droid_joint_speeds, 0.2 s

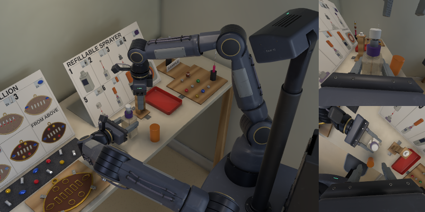R joints -31 30 -18 80 -11 77 170, 496 -126 198, 0 0 -100, 46 -89 -1, 58. L joints 0 72 15 64 52 68 55, 546 -121 71, -22 -97 -14, -97 22 0, 49. Torso joints 497. Base. Camera -91 856 1214, 34 -66 -67, -89 -46 0

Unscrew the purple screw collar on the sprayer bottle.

[-0.33, 0.65, -0.89, -0.65, 0.69, 0.08, 0.17, 0.60, 0.00, 0.00, 0.00, 0.01, 0.00, 0.00, -0.01, 0.64, 0.001, 0.000, 0.000, 0.00]
